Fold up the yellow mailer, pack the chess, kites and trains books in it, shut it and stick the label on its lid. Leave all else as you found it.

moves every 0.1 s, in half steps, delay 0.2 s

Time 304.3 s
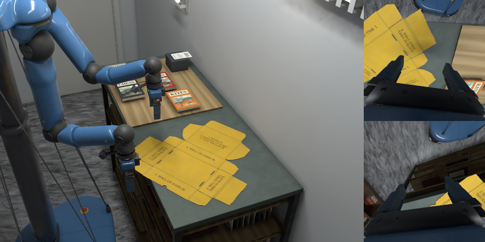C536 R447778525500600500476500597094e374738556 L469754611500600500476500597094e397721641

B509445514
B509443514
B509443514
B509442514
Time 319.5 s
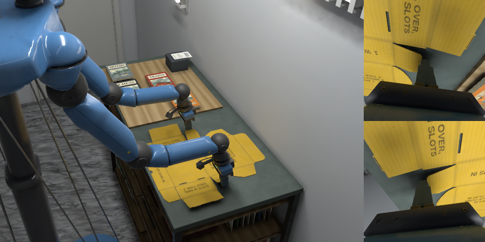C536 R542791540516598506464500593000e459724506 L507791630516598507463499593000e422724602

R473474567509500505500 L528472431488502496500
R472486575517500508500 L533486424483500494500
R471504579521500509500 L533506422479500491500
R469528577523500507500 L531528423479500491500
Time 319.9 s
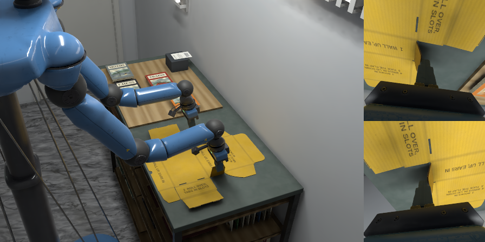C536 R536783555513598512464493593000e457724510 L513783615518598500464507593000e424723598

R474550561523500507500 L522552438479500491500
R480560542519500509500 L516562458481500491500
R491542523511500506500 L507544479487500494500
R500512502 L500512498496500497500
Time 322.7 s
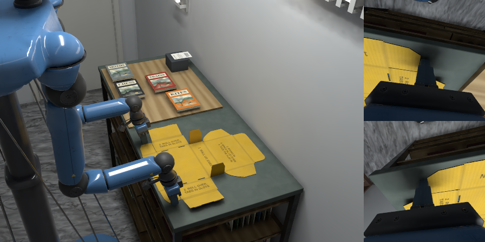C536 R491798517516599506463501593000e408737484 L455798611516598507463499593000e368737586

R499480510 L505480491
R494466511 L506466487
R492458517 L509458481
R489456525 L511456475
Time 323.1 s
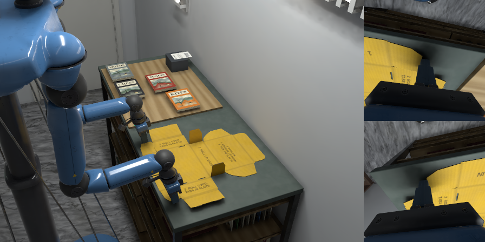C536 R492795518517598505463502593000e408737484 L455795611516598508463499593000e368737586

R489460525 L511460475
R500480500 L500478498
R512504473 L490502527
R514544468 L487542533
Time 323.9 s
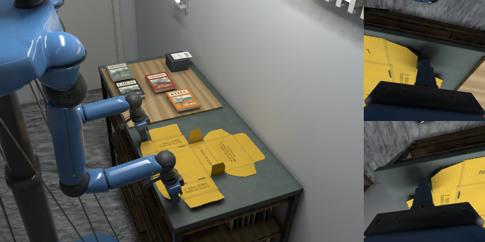C536 R492796516516599506463500593000e408737485 L454796612516599506463500593000e369737585

R488448529 L512448471
R482448542 L518448456
R478458556504500503500 L524458445
R472472569511500506500 L527472433490500497500
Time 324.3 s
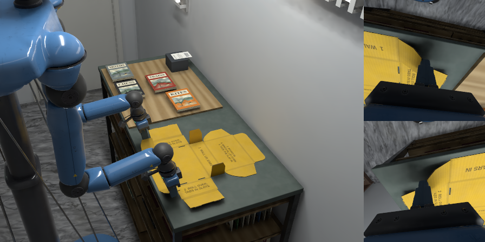C536 R490787523517598506463501593000e409737484 L457787606516598507463499593000e370737587

R472484575517500506500 L532484426483500494500
R469506579521500509500 L535504422477500491500
R469528577523500509500 L533528424477500491500
R474552561523500509500 L522550438477500491500
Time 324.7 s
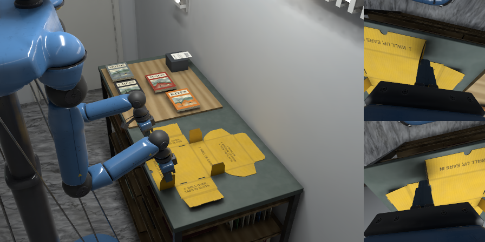C536 R484783537513598514463491593000e410737484 L463783592519598499463508593000e372737587

R480562542519500509500 L516560458479500491500
R489544521511500506500 L507544479489500494500
R499512508504496501500 L499514492499506496540
R511468512489472488500 L481478491521530495540
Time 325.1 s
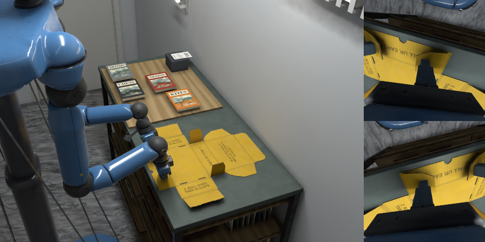C536 R479794549507596528464476590000e411737484 L467794580525596484464525590000e373737588

R521436525476446481540 L464456485541556493540
R531444541474428482540 L449464487547570494540
R541472556475418489540 L444484494543574496529
R550494565477416493540 L444500498540576499500
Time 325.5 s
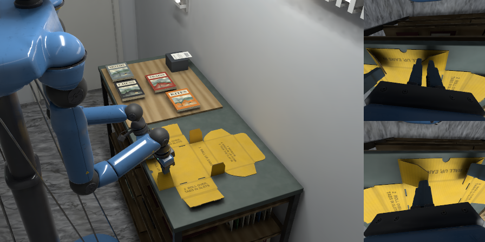C536 R482786553509597521439489578000e415738487 L462789577526596496493506600023e369737588

R551504570480416495540 L445506503538578499500
R545516573484414498540 L454512512534580503500
R536524576486414500538 L463518521531580506500
R530532579488416500500 L474522531527582512500
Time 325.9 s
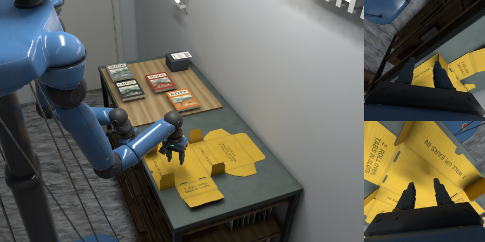C536 R493786567504600508403502526052e432735504 L449789578529595509550477584045e357735593

R524536574490424501500 L483524538522576515500
R516540547494452501500 L493516525513546510500
R506540517498480500500 L499506508504516503500
R500534502
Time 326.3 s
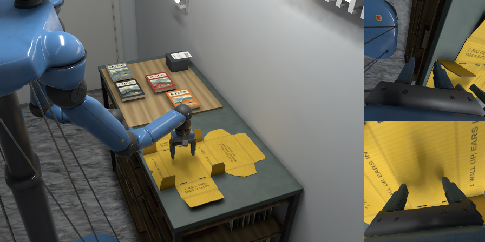C536 R500794584500600500406500465083e448723525 L445794585527596511588471537045e350734593

R498524498502500500500
R499516496
hold
L503502505500500502500
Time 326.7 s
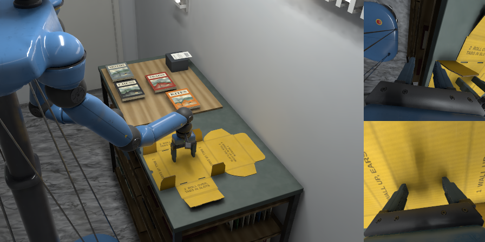C536 R500798585500600500407500463082e449722526 L444793584528596511589470535045e350733592

hold
R499516496 L502500500
hold
hold
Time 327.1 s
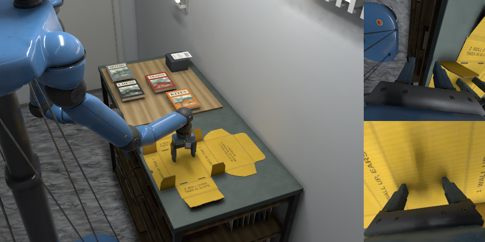C536 R500798585500600500407500463082e449722526 L444794585527596510589471535045e350734592

L504500503
hold
hold
L504500501
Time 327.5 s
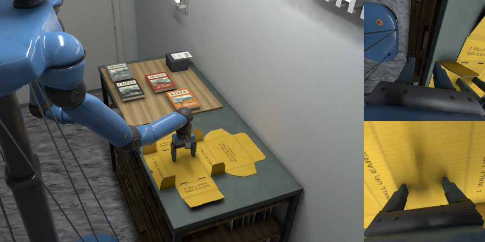C536 R500798585500600500407500463082e449722526 L444794585527596511589471535045e350734592

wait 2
L515500508
L526498516502500498500
L530484514506500489500
L531470512507500481500
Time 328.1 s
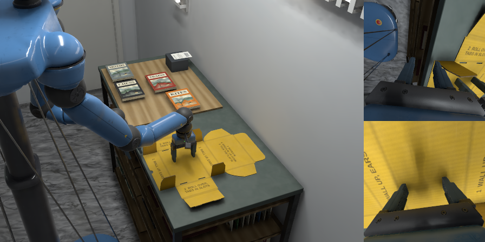C536 R500798585500600500407500463082e449722526 L447793586527596511589471536045e351734592

L538464515506500483500
L546466518
L554470521
L546478518
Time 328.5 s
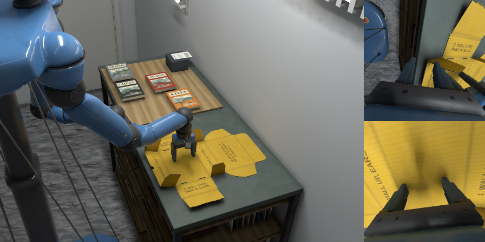C536 R500798585500600500407500463082e449722526 L452787589537592515585460534044e352734591

L493496495500500498500
R497514495 L444508470
R500498498 L455514447499502504500
R505482495 L499518431497500506500
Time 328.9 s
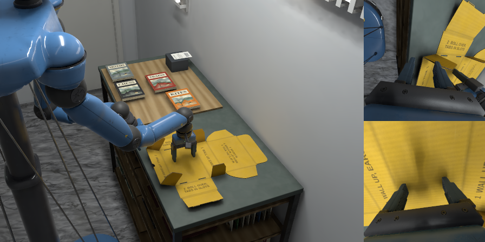C536 R500798585500600500407500463082e449722526 L452785588538591515585459534045e352734592

R521478463 L551524422500500498500
R534490426 L577530424506500489500
R533504418 L563530454506500487500
R525512433 L536526489503500490500
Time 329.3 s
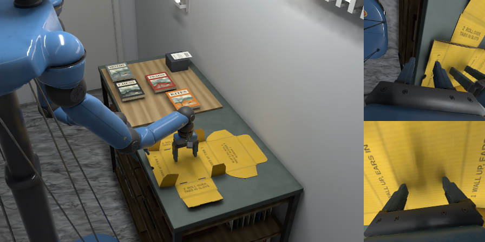C536 R503795579500600500407500463083e449724523 L457789574538591515585459534045e358736594

R511522463 L527510512
R501524490 L528492518498500500500
R500516502 L528476518495502509500
L528464514491500521500
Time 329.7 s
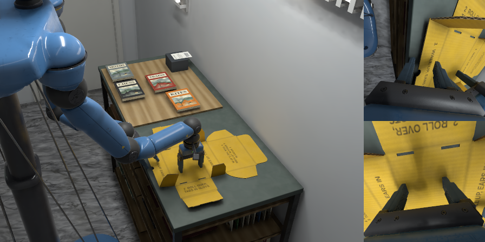C536 R507798567500600501407500463082e448727515 L467793571543588518582453533045e367737592

L537464513487500533500
L543474514485500538484
L541486514482500540500
R496516499 L535496511485500536460
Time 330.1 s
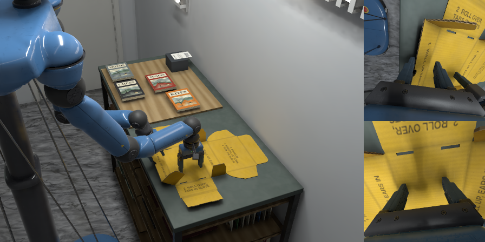C536 R508798568500600500407500463082e449726516 L473786575521597509591477536046e383737586

L523500507491498521460
hold
L504500503
R498510500 L500502502
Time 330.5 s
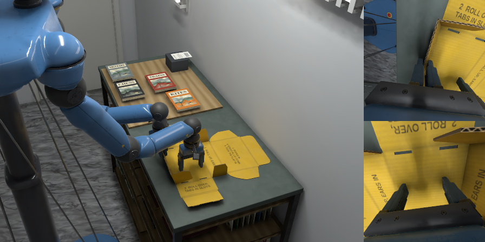C536 R508798568500600500407500463082e449726516 L478785576504600502593496537009e396735585

R508480499 L500502502500498502500
R526450500
R566458501
R597490497
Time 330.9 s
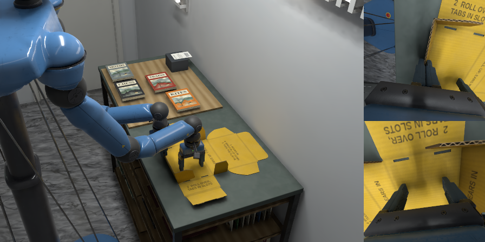C536 R510793567500600500407500463083e450726516 L478785576505600502593495536006e396735585

R604506490
R595506481
R570504463
R539500451
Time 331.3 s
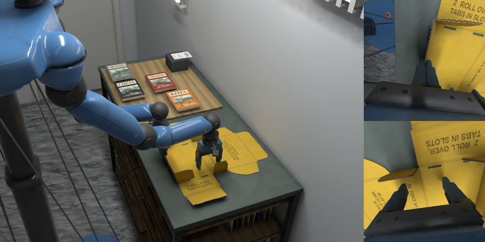C536 R529792566499600500407499463083e463717521 L478785576505600502593494536005e396735585

R517500464
hold
hold
R500500502
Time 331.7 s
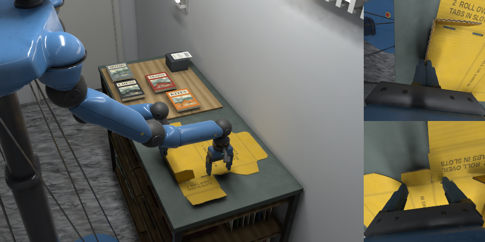C536 R537793558500600500407500463083e471712519 L478785576505600502593494536005e396735585

hold
R500500502
R500500516 L504504503
R500500528 L509504505
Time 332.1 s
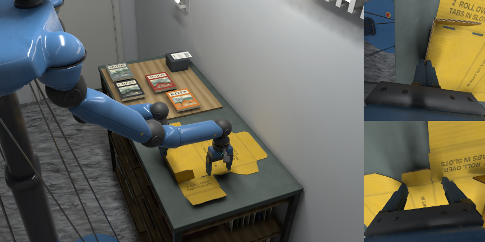C536 R537792558500600500407500463083e471712519 L478785576505600502593494537005e396735585

R510498517 L513504506
R516500498500502500500 L513504506
R513500494 L509506505500500502500
hold
